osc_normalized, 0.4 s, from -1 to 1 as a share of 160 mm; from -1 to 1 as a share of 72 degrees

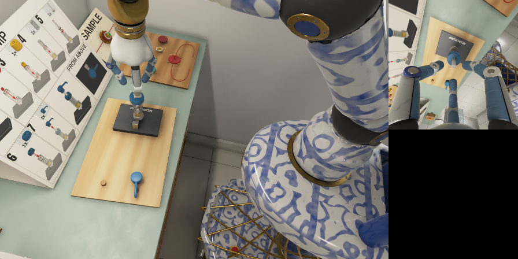R 547 17 175, 1 0 -100, -100 -9 -1, 42, tips 0 -29 147, 25 14 147, -26 14 147. Base. Camera 310 412 653, 10 -56 -82, -93 -33 12

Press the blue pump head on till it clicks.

[-0.115, 0.248, -0.004, 0.001, -0.005, 0.431, 0.40, 0.000, 0.000, 0.000, 0.000, 0.000, 0.000, 0.000, 0.000, 0.000, 0.000, 0.000, 0.000]
